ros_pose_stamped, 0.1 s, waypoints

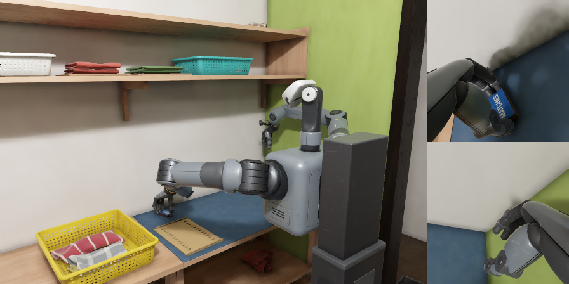R 701 -419 275, 0 0 -100, 91 -42 0, 45, tips 17 16 124, 26 78 124, 6 78 125, -15 78 121. L 725 232 18, -1 0 -100, -95 -30 0, 49, tips 17 -12 124, 26 -78 125, 6 -77 125, -15 -71 121. Base. Camera -601 804 663, 82 -53 -20, -55 -84 -2
right_pose: {position: {x: 0.7014, y: -0.4188, z: 0.2749}, orientation: {x: 0.843, y: 0.537, z: -0.001, w: 0.002}}
right_gripper: {position: 0.0453}
right_thumb: {thumb_x: 0.0168, thumb_y: 0.0159, thumb_z: 0.1239}
right_index: {index_x: 0.0263, index_y: 0.0776, index_z: 0.1244}
right_middle: {middle_x: 0.0056, middle_y: 0.0778, middle_z: 0.1246}
right_ring: {ring_x: -0.0153, ring_y: 0.0777, ring_z: 0.1210}
left_pose: {position: {x: 0.7252, y: 0.2324, z: 0.0185}, orientation: {x: 0.805, y: -0.593, z: -0.003, w: 0.000}}
left_gripper: {position: 0.0491}
left_thumb: {thumb_x: 0.0169, thumb_y: -0.0120, thumb_z: 0.1236}
left_index: {index_x: 0.0264, index_y: -0.0780, index_z: 0.1246}
left_middle: {middle_x: 0.0056, middle_y: -0.0771, middle_z: 0.1247}
left_ring: {ring_x: -0.0148, ring_y: -0.0715, ring_z: 0.1209}
base: {forward: 0.0000, left: 0.0000, turn_left: 0.000}

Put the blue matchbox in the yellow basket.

right_pose: {position: {x: 0.7010, y: -0.4186, z: 0.2744}, orientation: {x: 0.846, y: 0.533, z: -0.002, w: 0.002}}
right_gripper: {position: 0.0460}
right_thumb: {thumb_x: 0.0169, thumb_y: 0.0160, thumb_z: 0.1239}
right_index: {index_x: 0.0269, index_y: 0.0785, index_z: 0.1246}
right_middle: {middle_x: 0.0056, middle_y: 0.0780, middle_z: 0.1246}
right_ring: {ring_x: -0.0150, ring_y: 0.0779, ring_z: 0.1205}
left_pose: {position: {x: 0.7246, y: 0.2324, z: 0.0302}, orientation: {x: 0.805, y: -0.593, z: -0.003, w: 0.000}}
left_gripper: {position: 0.0347}
left_thumb: {thumb_x: 0.0169, thumb_y: -0.0183, thumb_z: 0.1229}
left_index: {index_x: 0.0264, index_y: -0.0749, index_z: 0.1241}
left_middle: {middle_x: 0.0056, middle_y: -0.0745, middle_z: 0.1240}
left_ring: {ring_x: -0.0151, ring_y: -0.0720, ring_z: 0.1209}
base: {forward: -0.0001, left: 0.0000, turn_left: 0.001}
